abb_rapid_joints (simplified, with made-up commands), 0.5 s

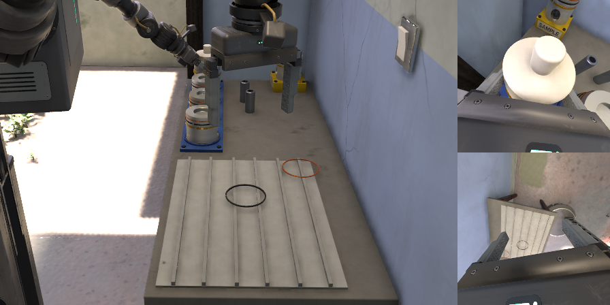R joints 149 52 -136 120 -78 30 -138, 415 -403 409, 0 0 -100, -97 -26 0, 110. L joints 45 77 -93 65 8 6 -82, 514 745 84, 77 12 -63, 15 -99 0, 99. Torso joints 828. Base. Camera 256 -1056 700, 17 86 -47, 98 -18 2
T_ROB_R: MoveAbsJ [149.1,51.9,-136.2,120.4,-77.7,30.3,-137.7], v10, fine, tool0;
T_ROB_R: g_MoveTo 110.0;
T_ROB_L: MoveAbsJ [45.2,77.2,-93.5,64.6,8.5,5.6,-81.7], v10, fine, tool0;
T_ROB_L: g_MoveTo 99.3;
Set_torso [828.4];
Set_base [0.0,0.0,0.0];

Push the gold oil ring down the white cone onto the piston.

T_ROB_R: MoveAbsJ [148.9,51.4,-136.1,120.1,-77.6,30.5,-137.6], v10, fine, tool0;
T_ROB_L: MoveAbsJ [44.3,75.3,-93.7,61.6,8.7,6.9,-81.2], v30, fine, tool0;
T_ROB_L: g_MoveTo 99.2;
